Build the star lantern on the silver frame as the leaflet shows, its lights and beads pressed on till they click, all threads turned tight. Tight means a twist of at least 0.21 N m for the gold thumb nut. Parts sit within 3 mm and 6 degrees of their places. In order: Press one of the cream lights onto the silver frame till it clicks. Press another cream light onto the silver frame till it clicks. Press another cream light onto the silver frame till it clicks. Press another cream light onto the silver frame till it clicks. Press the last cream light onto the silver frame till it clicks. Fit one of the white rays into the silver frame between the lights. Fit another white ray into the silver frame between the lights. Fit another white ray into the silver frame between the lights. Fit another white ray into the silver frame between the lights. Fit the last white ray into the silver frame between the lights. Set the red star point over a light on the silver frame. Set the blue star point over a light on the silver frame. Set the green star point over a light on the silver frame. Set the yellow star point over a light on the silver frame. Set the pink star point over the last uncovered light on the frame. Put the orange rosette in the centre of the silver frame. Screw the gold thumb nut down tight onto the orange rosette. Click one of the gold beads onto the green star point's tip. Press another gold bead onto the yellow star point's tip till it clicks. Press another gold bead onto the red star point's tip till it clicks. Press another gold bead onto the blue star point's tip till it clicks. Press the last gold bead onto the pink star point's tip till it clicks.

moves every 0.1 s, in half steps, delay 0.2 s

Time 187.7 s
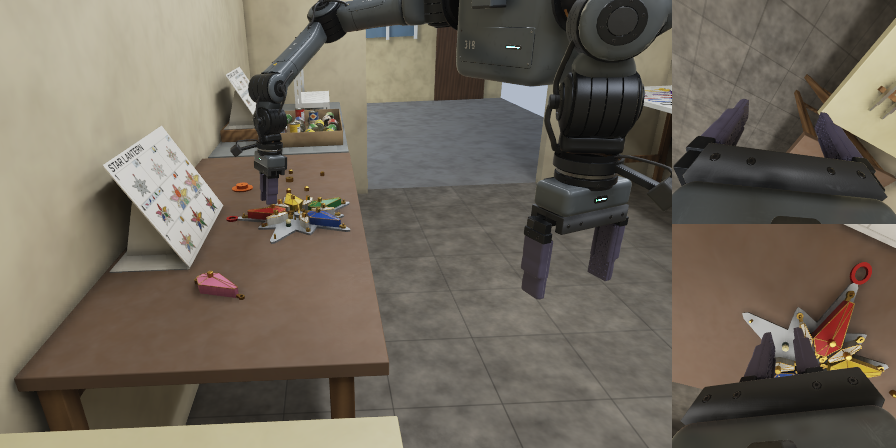C523 R448613560489599493447500585028e493501612 L568576381500600500407500463094e631469374

R466500386493480507500
R466498386493482507500
R466498386493482507500
R466500388493480507500
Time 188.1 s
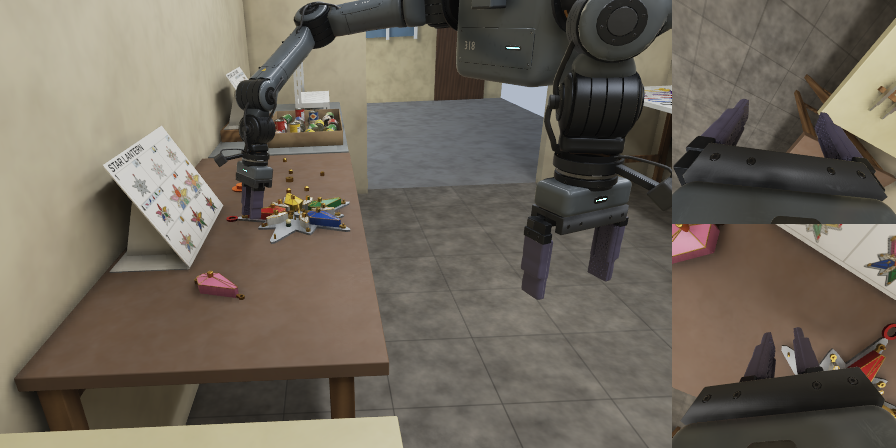C523 R440613534485598487435500576028e485504595 L568576382500600500407500463094e631469374

R466500388493480507500
R466500388493480507500
R467508392493482507500
R470516402493484505500
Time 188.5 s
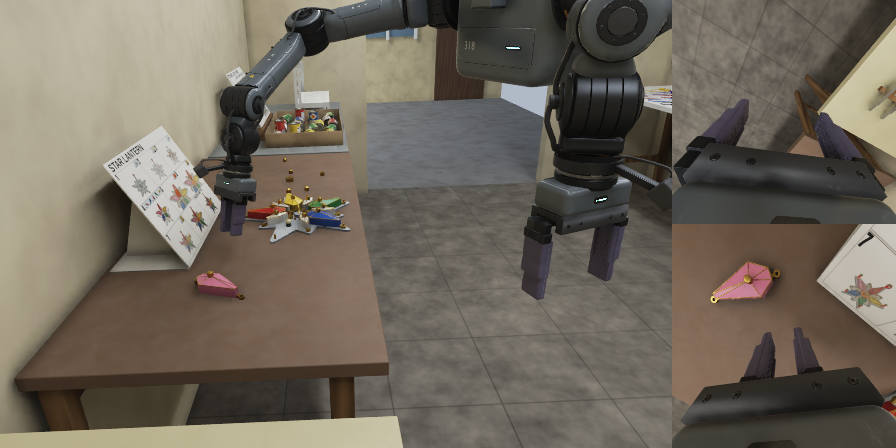C523 R432613506482596478423500564028e481508570 L568576382500600500407500463094e631469374

R479520429494488503500
R486520458496492503500
R493512483
hold
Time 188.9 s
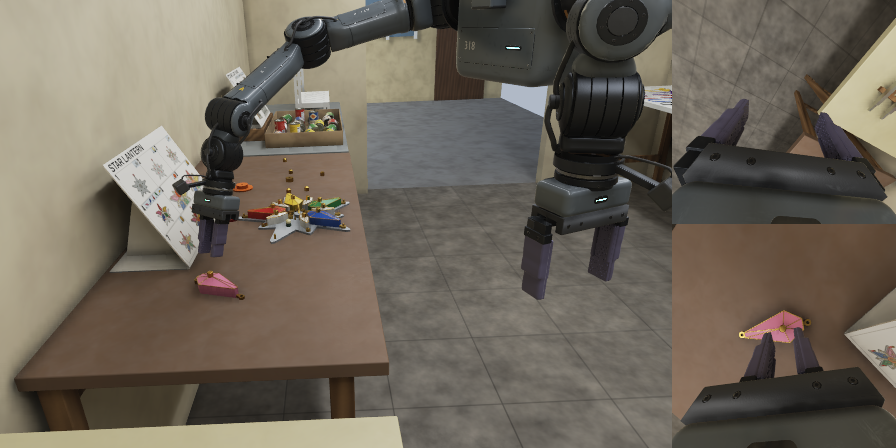C523 R426616487482594472416500555028e483514553 L568576381500600500407500463094e631469374

R498500500
hold
hold
hold
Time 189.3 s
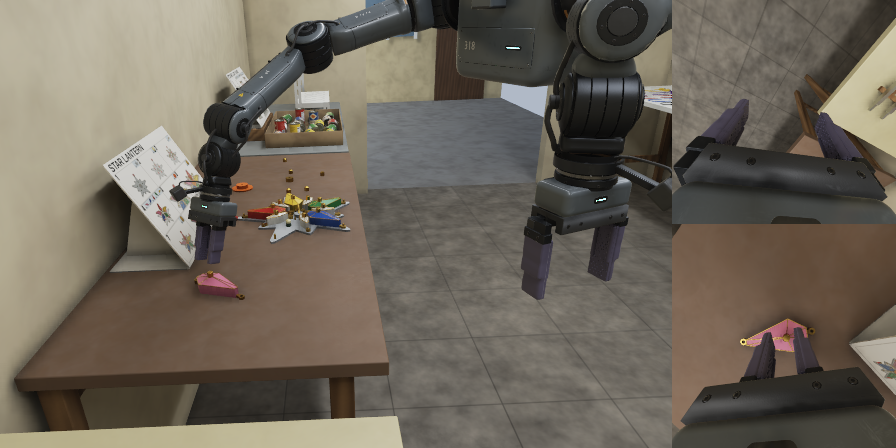C523 R426617485482594471416500554028e484514552 L568576382500600500407500463094e631469374

hold
hold
R498508500
R498516500
R500530500
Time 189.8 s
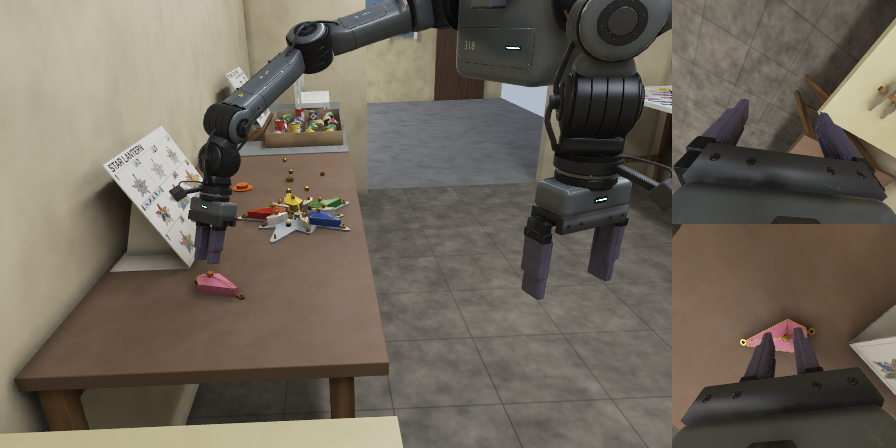C523 R425618485482594471416500554028e484514552 L568576382500600500407500463094e631469374

R498538500
R500532500
R500520500
R500510500
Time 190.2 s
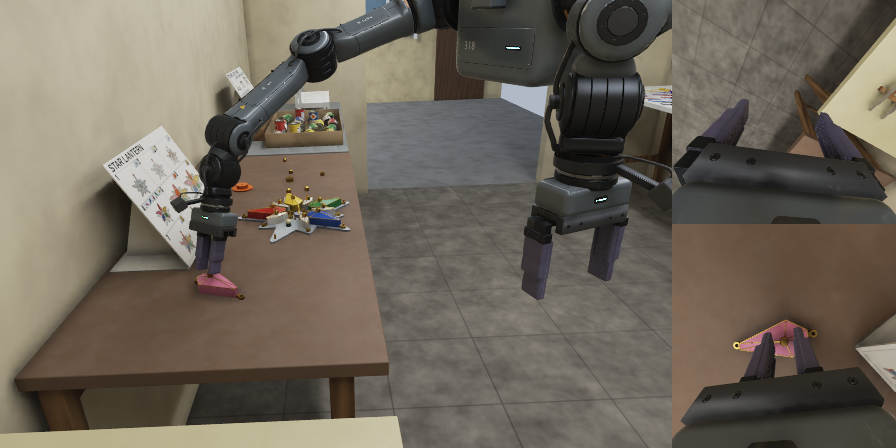C523 R425624486482594471416500554028e486519548 L568576381500600500407500463094e631469374

hold
hold
R498500500500500500471
hold
hold
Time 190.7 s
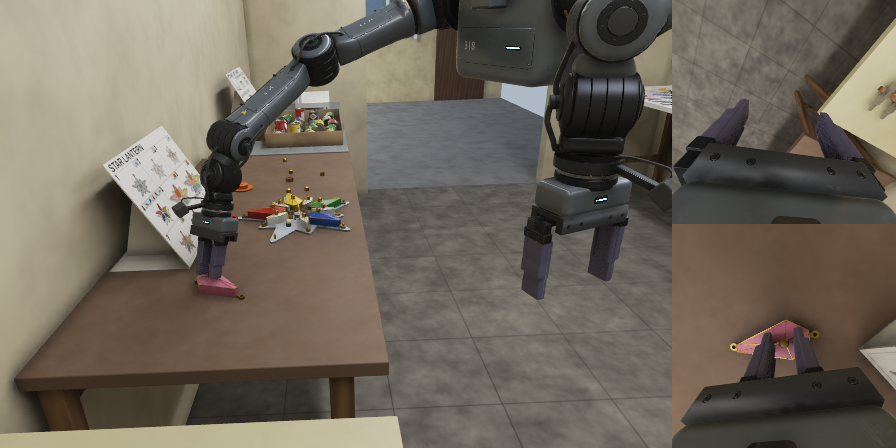C523 R425626485482594471416500554028e487521547 L568576382500600500407500463094e631469374

R502500500
hold
hold
hold
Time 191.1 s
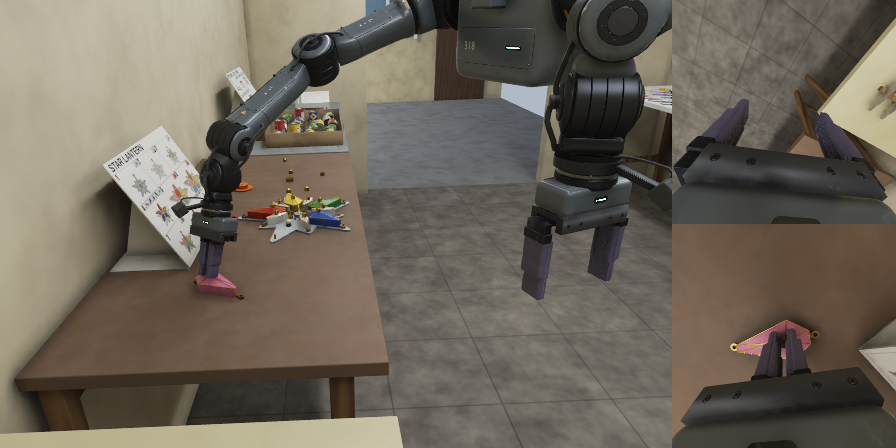C523 R425626486482594471416500554012e487521547 L568576382500600500407500463094e631469374

hold
R500486500
R500468500
R498442502
R501424506500502500500
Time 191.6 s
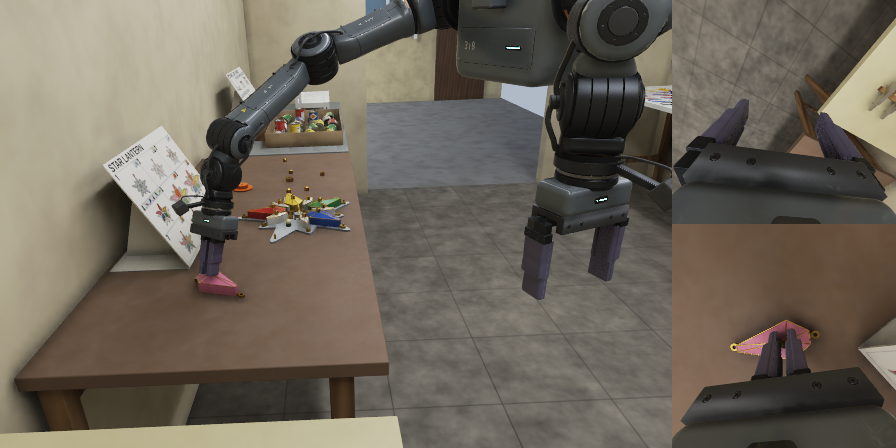C523 R425623485481594471416500554011e486518549 L568576381500600500407500463094e631469374

R508420525500512500500e477438567
R521430549500522500500e481444587
R534456579500534498500e490464603
R542480600500546498500e501480609
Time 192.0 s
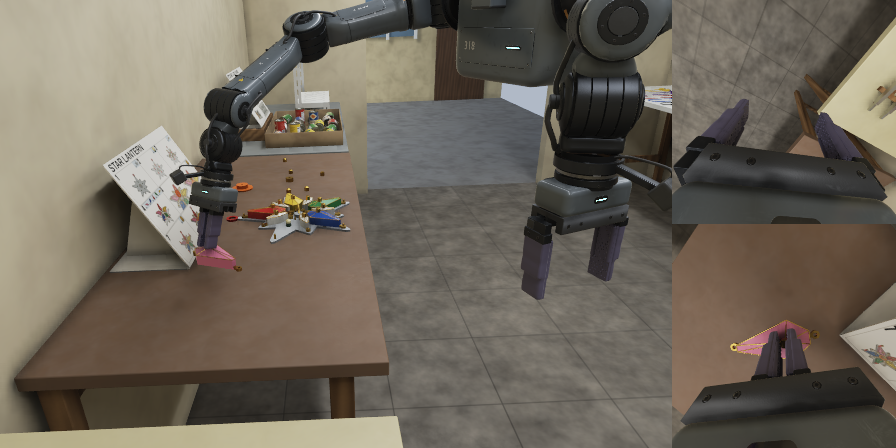C523 R427608489479594473420499559011e482509558 L568576381500600500407500463094e631469374

R548494611500552500500
R548498611500552500500
R547502614500552498500
R547502614500552498500
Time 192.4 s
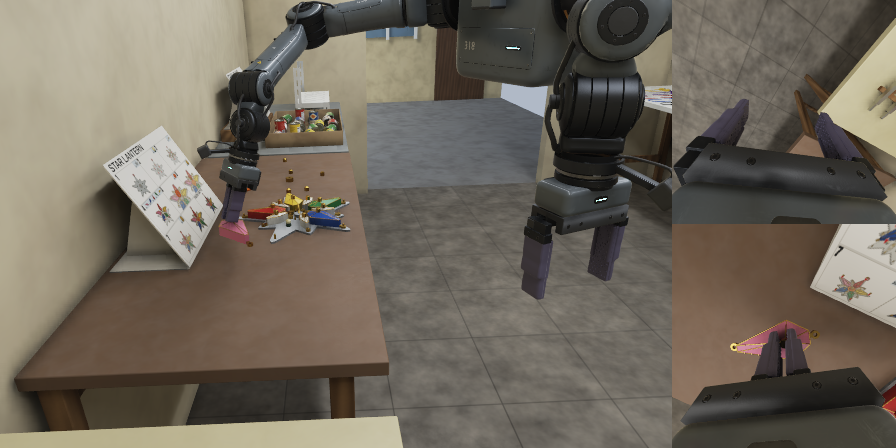C523 R438603515470594483449500586011e483503588 L568576382500600500407500463094e631469374

R549502613502552498500
R548502611502552500500
R546502612502552500500
R546502612500550498500e540494564
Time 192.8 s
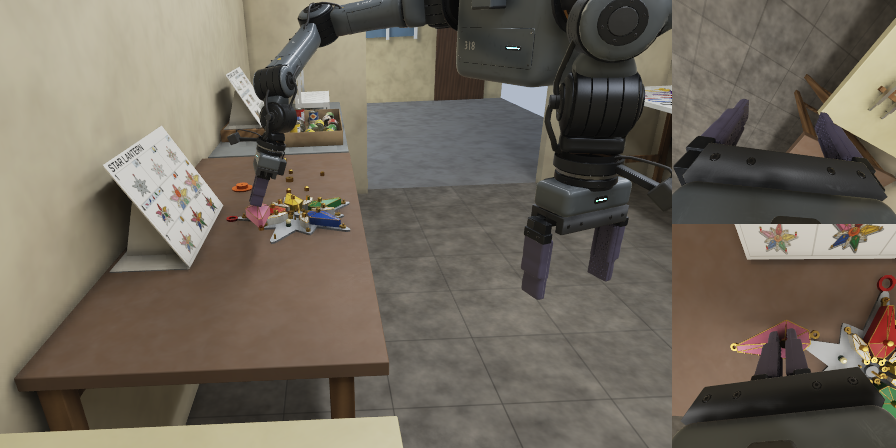C523 R448603540466594496488500599011e490503607 L568576381500600500407500463094e631469374

R543506606500548498500e539492558
R539514595502544500500e533498547
R528530566502530500500
R515542536500518500500
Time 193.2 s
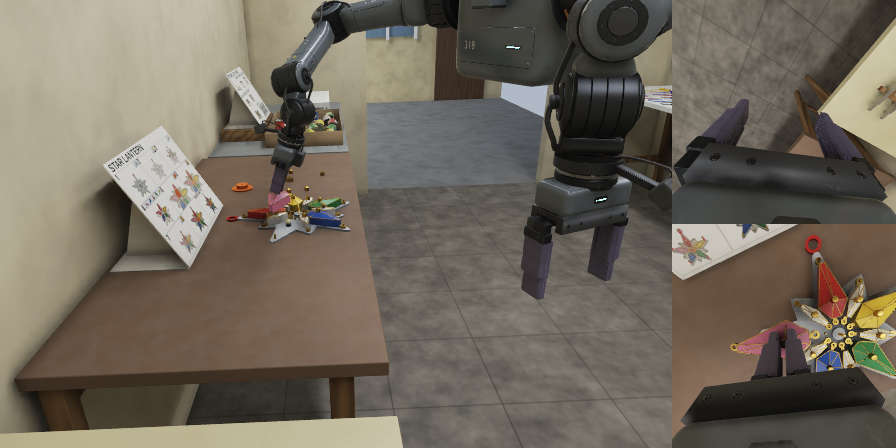C523 R457604561467594507521500598011e497502618 L568576382500600500407500463094e631469374

R505536515
R503526504
R500512500
R500504500
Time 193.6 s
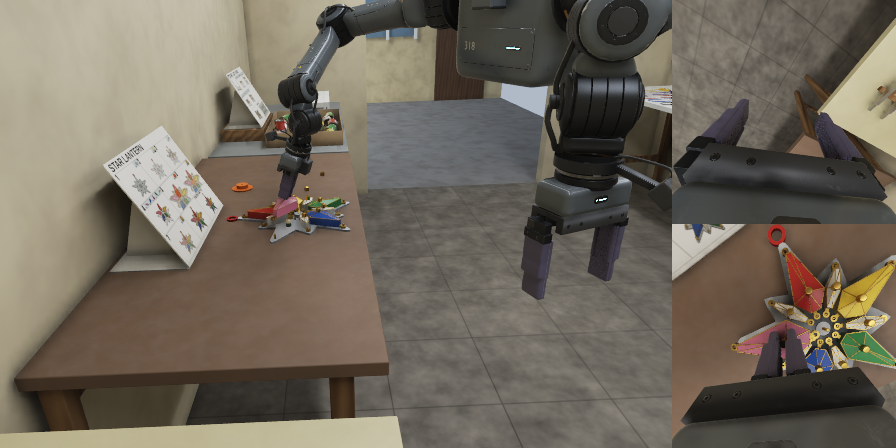C523 R460612569468594511532500595011e500505621 L568576381500600500407500463094e631469374

hold
hold
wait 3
R498502498
R497508496
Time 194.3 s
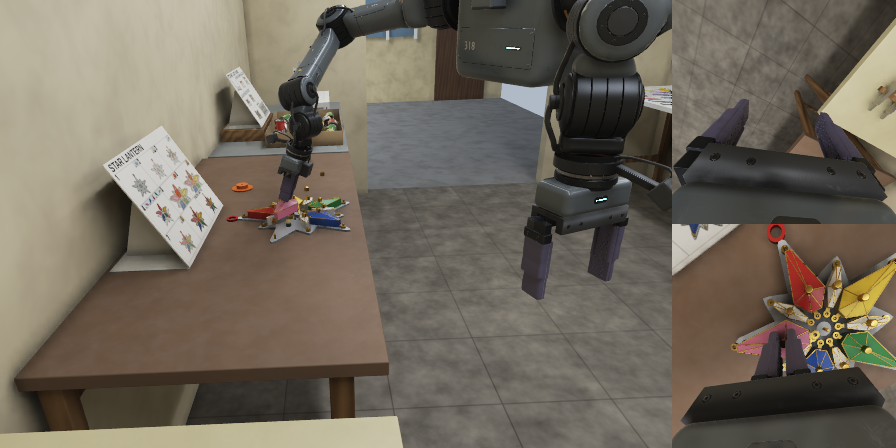C523 R460613569468594511532500595011e500505621 L568576382500600500407500463094e631469374

R499518496
R502528498
R500528500
R500522502
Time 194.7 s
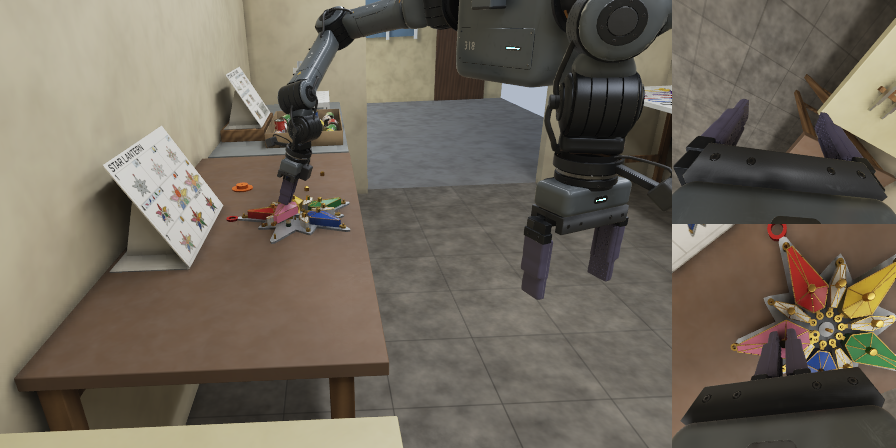C523 R460617568468594511532500595011e499507619 L568576381500600500407500463094e631469374

R500520500
R500520500
R500518498
R500516500
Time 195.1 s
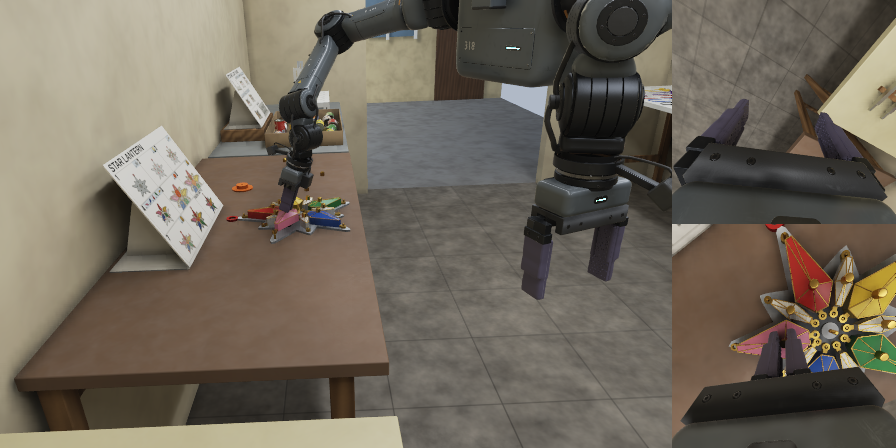C523 R460621568468594511532500595011e498509618 L568576382500600500407500463094e631469374

R500514500
R500508500
hold
R500500500
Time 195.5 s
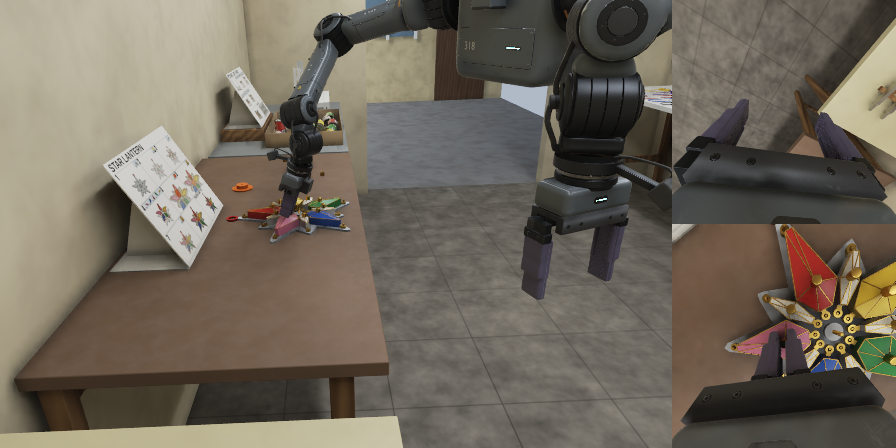C523 R460625568468594511532500595011e498511617 L568576381500600500407500463094e631469374

hold
hold
R500500500500500500517
hold
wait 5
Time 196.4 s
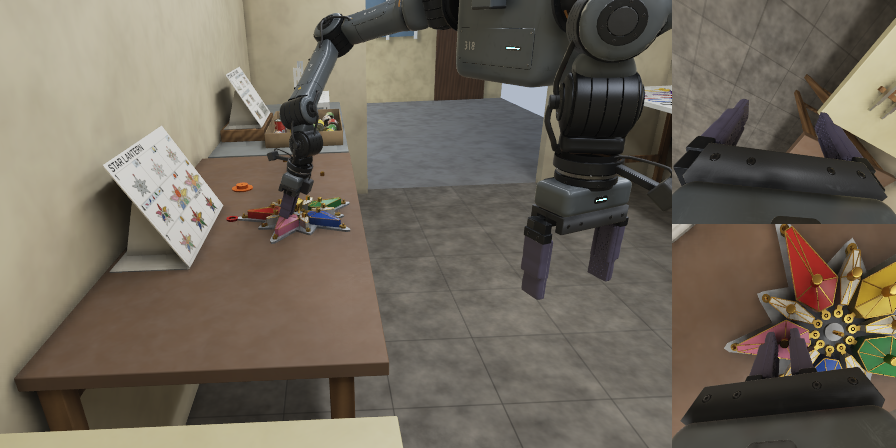C523 R460625568468594511532500595027e498511617 L568576382500600500407500463094e631469374

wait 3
R500486500
R500470500
R500464500
R500468502e501480506
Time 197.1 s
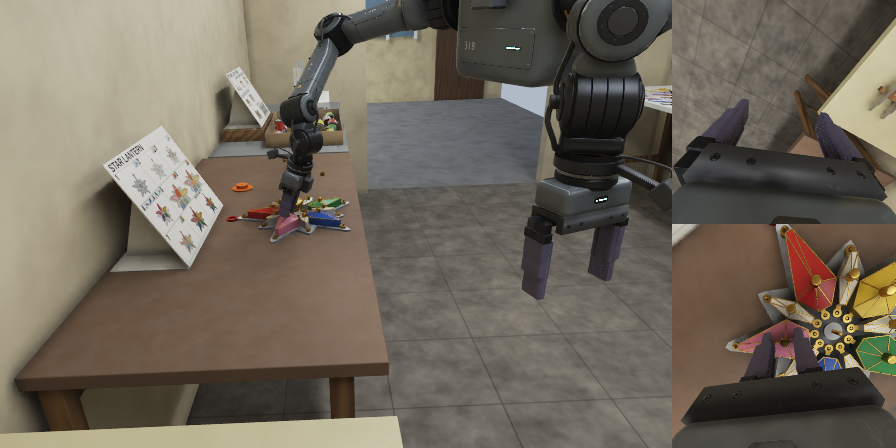C523 R460623568468594511532500595028e498510618 L568576381500600500407500463094e631469374

R500482500
hold
hold
R500500500
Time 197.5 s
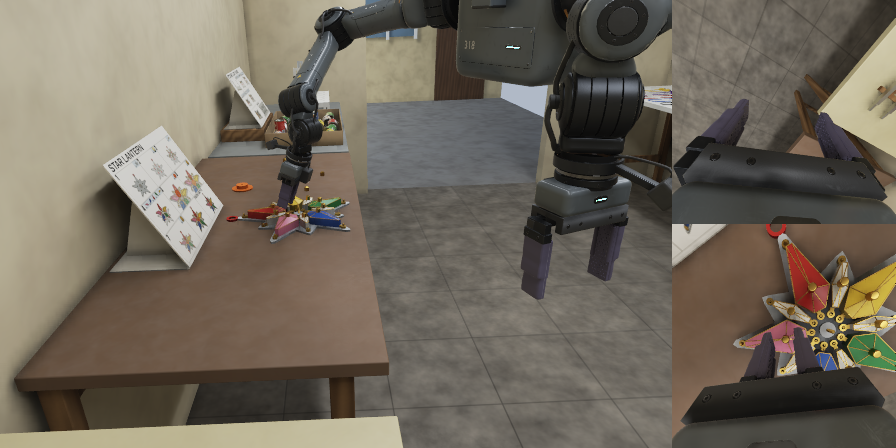C523 R460617568468594511532500595028e499507619 L568576382500600500407500463094e631469374

B500499500
B497495502
B493487506
B489478510
B484469514
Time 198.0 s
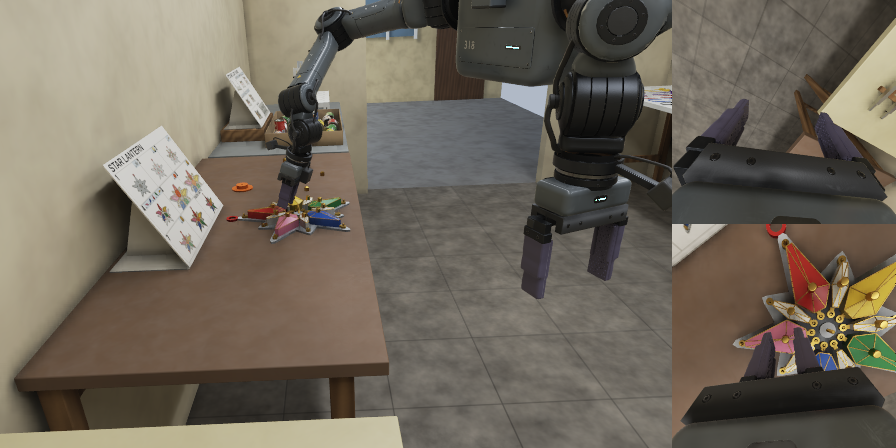C523 R460617569468594511532500595028e498507621 L569576383500600500407500463094e632469377

B480461517
B477454520
B475449522
B473445524
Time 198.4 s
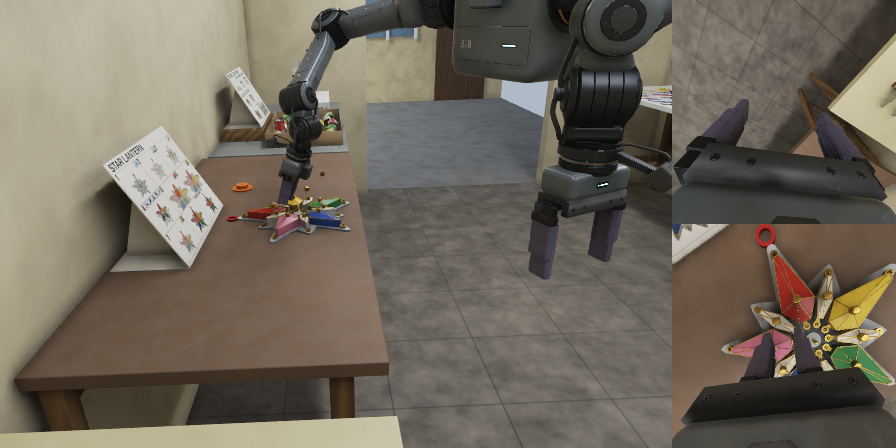C523 R459617577467594510528500596028e496507630 L575576396500600500409500459094e638469391

B472443526
B472441526
B472441526
B472444525
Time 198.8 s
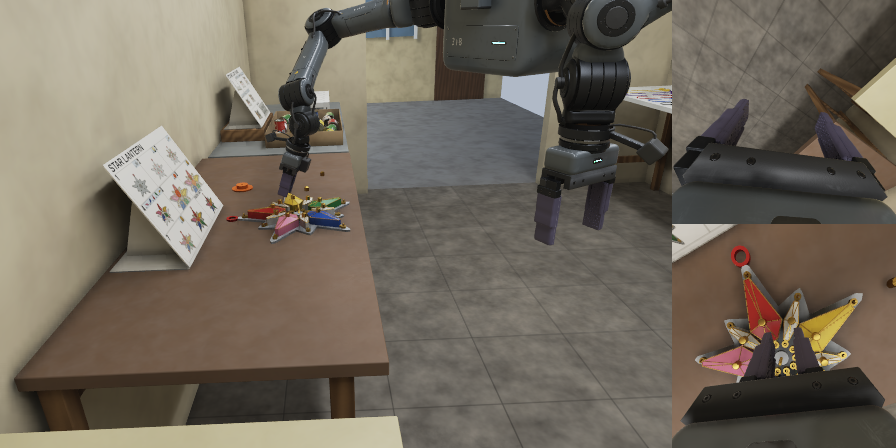C523 R456617594467594507521500598028e489507649 L586576422500600500412500453094e649469421

B474448524
B476452521
B479458519
B483465516
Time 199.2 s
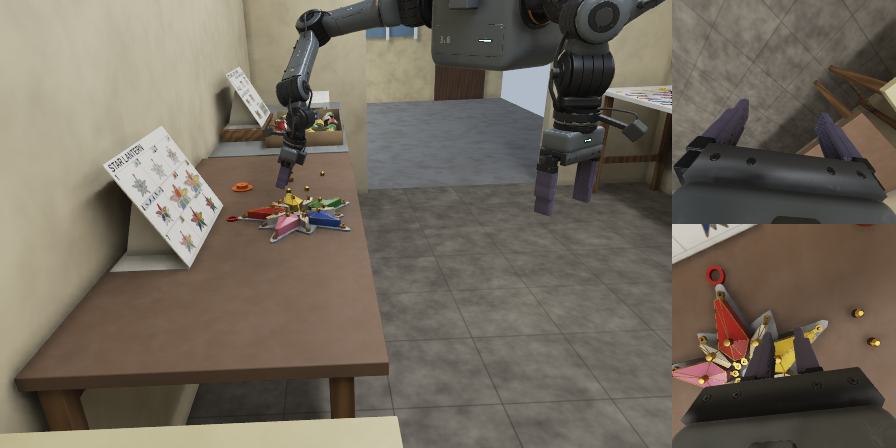C523 R452617613466594504512500599028e479507673 L596576452500600500416500445094e659469461

B487473512
B491482508
B495492504
hold
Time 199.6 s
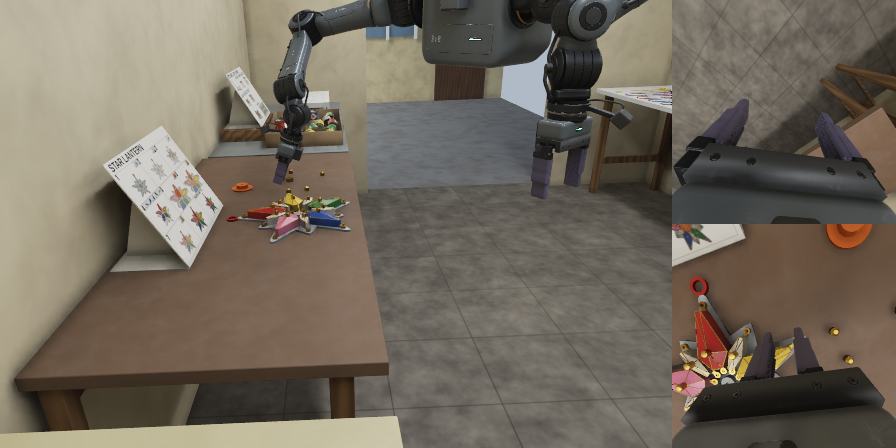C523 R449617623466594503508500600028e474507682 L599577469500600500419500442094e662469477

hold
hold
hold
hold
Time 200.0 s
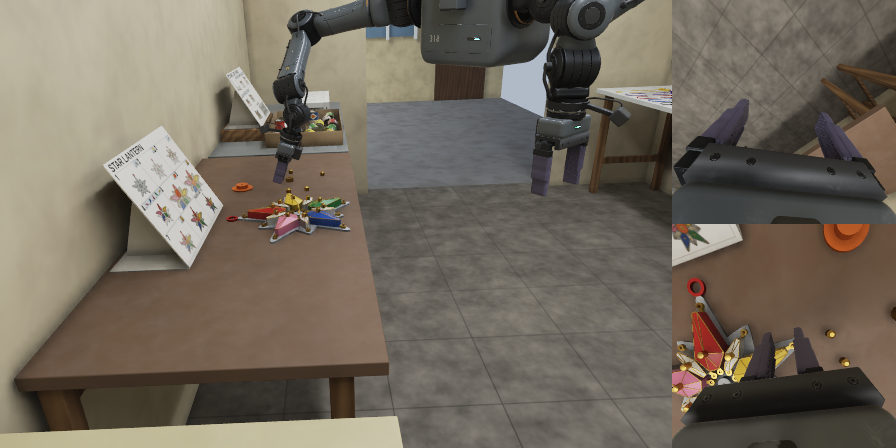C523 R449617623466594502507500600028e474507682 L600576469500600500419500441094e663469478

R498500502500502500527
R487502513500512496500
R470504528499524492500
R444506552495544486500
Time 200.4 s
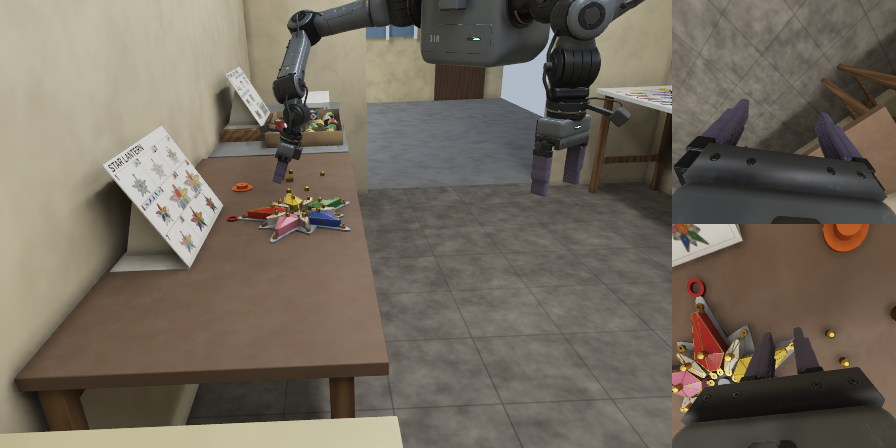C523 R448617623467594503509500600028e474507682 L600576469500600500419500441094e663469478

R424508574494562479500
R413508584490572477500
R411510585488576479500
R413512586485574483500
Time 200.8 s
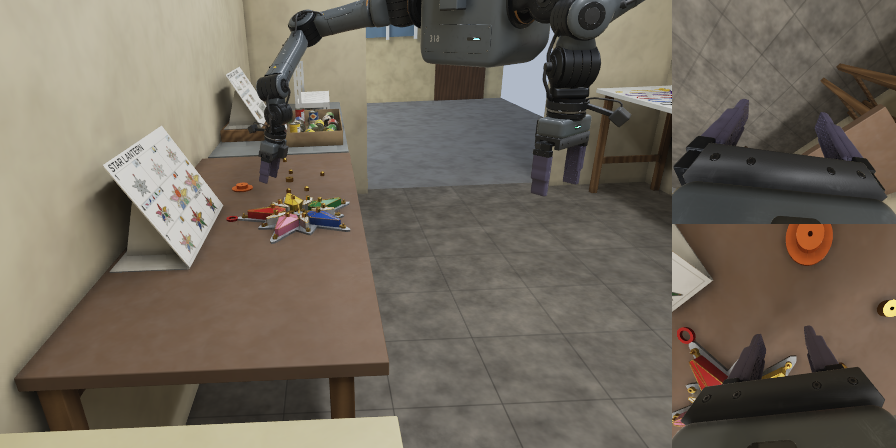C523 R437619634478597509539500592055e474507683 L600576470500600500419500441094e663469478

R418514578483568487500
R439518559487550491500
R461520537490532495500
R481514519496516498500
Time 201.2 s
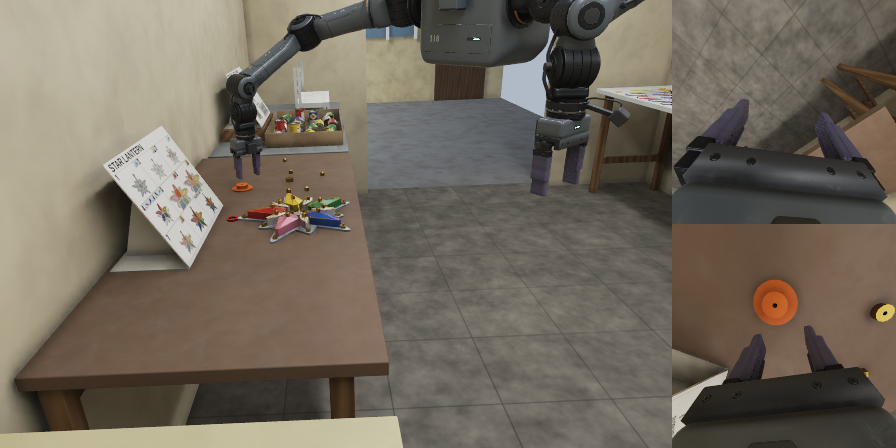C523 R416622654498600503585500552055e473512678 L600576470500600500419500441094e663469478

hold
hold
hold
hold
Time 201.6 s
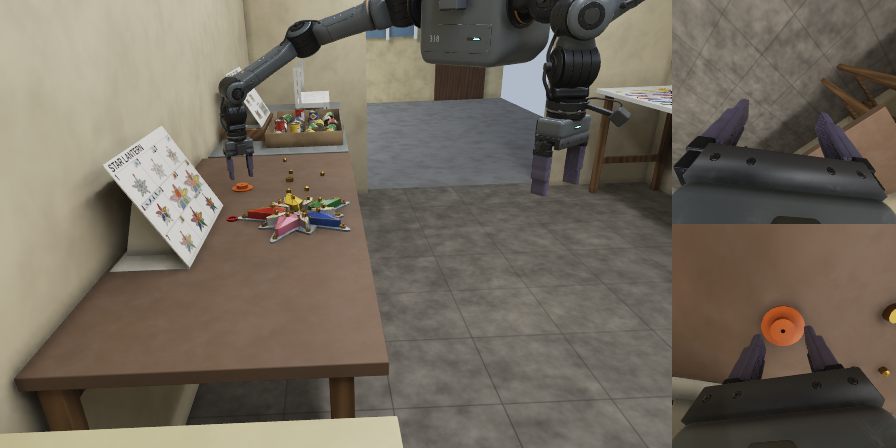C523 R413624657500600500590500543055e472514675 L600576469500600500419500441094e663469478

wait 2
R498508498
R498516498
R500530498
R500538500
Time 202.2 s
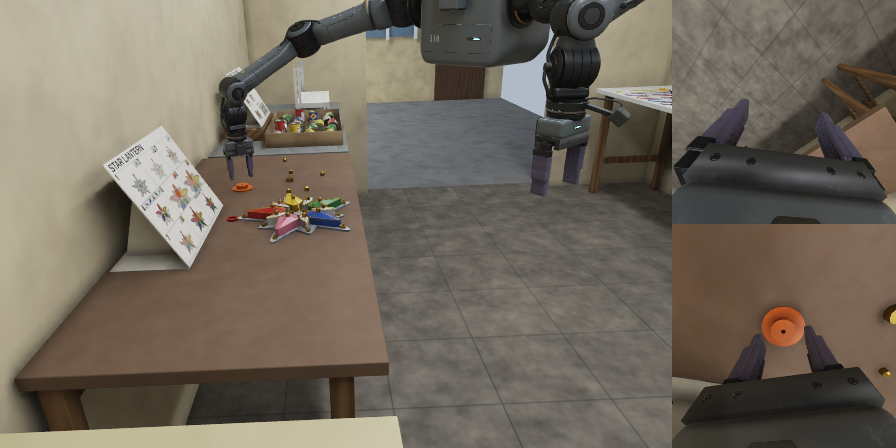C523 R412625657500600500590500544055e472515673 L600576470500600500419500441094e663469478

R500532498
R500520500
R500508502
hold
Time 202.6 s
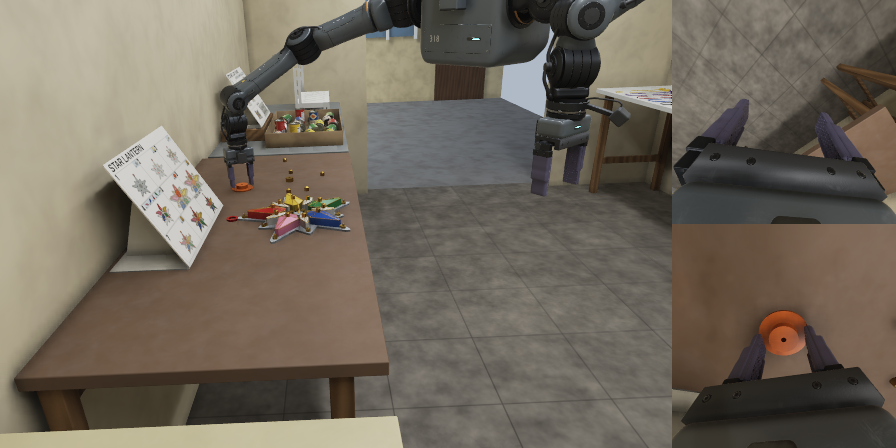C523 R412632657500600500590500544055e472520669 L600576469500600500419500441094e663469478

hold
R498500500500500500460
R500500500500500500460
R500500500500500500460
